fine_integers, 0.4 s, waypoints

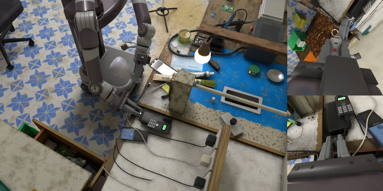R 471 -565 753, 87 0 -49, -1 -100 -1, 17. L 418 -443 837, 5 -72 -69, 40 -62 67, 28. Camera 702 -1070 1771, -19 50 -85, 93 37 1
47143,-56450,75293,-27095,119,-15873,1663,41787,-44343,83651,22885,5066,-1502,2821

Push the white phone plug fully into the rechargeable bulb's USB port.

47142,-56386,75176,-27047,124,-15882,0,41839,-44313,83662,22834,5099,-1506,1837
